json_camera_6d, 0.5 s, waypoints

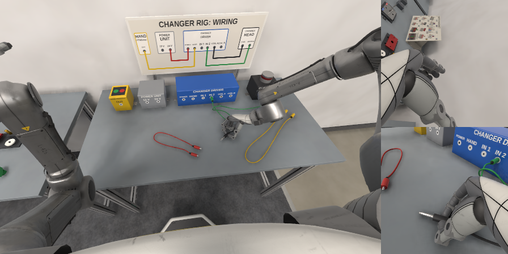R 182 40 750, -33 79 51, -65 -58 49, 0, tips 18 39 122, 19 63 123, 7 47 72, -11 45 63. L -508 -184 371, -6 -83 56, 95 -22 -23, 104, tips 9 10 133, 25 -112 135, 7 -113 135, -11 -113 131. Base. Head -7 53. Camera 627, 0 -60 -80
{"right": {"position": [0.182, 0.040, 0.750], "rotation": [-0.683, 0.169, -0.711, -0.651, -0.584, 0.486], "gripper": 0.000, "thumb": [0.018, 0.039, 0.122], "index": [0.019, 0.063, 0.123], "middle": [0.007, 0.047, 0.072], "ring": [-0.011, 0.045, 0.063]}, "left": {"position": [-0.508, -0.184, 0.371], "rotation": [-0.308, -0.515, -0.800, 0.949, -0.218, -0.226], "gripper": 0.104, "thumb": [0.009, 0.010, 0.133], "index": [0.025, -0.112, 0.135], "middle": [0.007, -0.113, 0.135], "ring": [-0.011, -0.113, 0.131]}, "base": [0.000, 0.000, 0.000], "head": [-0.120, 0.923]}

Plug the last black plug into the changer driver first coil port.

{"right": {"position": [0.183, 0.019, 0.730], "rotation": [-0.730, 0.121, -0.673, -0.587, -0.616, 0.526], "gripper": 0.000, "thumb": [0.019, 0.050, 0.118], "index": [0.021, 0.053, 0.119], "middle": [0.007, 0.048, 0.068], "ring": [-0.011, 0.047, 0.060]}, "left": {"position": [-0.508, -0.184, 0.371], "rotation": [-0.309, -0.514, -0.800, 0.949, -0.218, -0.226], "gripper": 0.104, "thumb": [0.009, 0.010, 0.133], "index": [0.025, -0.112, 0.135], "middle": [0.007, -0.113, 0.135], "ring": [-0.011, -0.113, 0.131]}, "base": [0.000, 0.000, 0.000], "head": [-0.119, 0.922]}
